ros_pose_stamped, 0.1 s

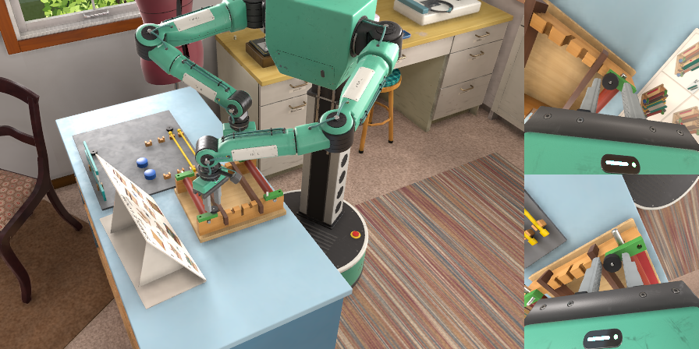R 410 -97 112, 0 0 -100, -63 78 0, 33. L 687 -9 132, 0 1 -100, 100 -8 0, 34. Base. Camera 1602 760 1267, -64 -41 -65, -54 84 0
right_pose: {position: {x: 0.4099, y: -0.0975, z: 0.1121}, orientation: {x: -0.333, y: 0.943, z: 0.000, w: 0.000}}
right_gripper: {position: 0.0330}
left_pose: {position: {x: 0.6870, y: -0.0089, z: 0.1324}, orientation: {x: -0.735, y: -0.678, z: -0.001, w: 0.004}}
left_gripper: {position: 0.0341}
base: {forward: 0.0000, left: 0.0000, turn_left: 0.000}

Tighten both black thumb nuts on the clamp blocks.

right_pose: {position: {x: 0.4099, y: -0.0974, z: 0.1126}, orientation: {x: -0.461, y: 0.887, z: 0.001, w: 0.000}}
left_pose: {position: {x: 0.6868, y: -0.0087, z: 0.1177}, orientation: {x: -0.729, y: -0.684, z: -0.002, w: 0.000}}
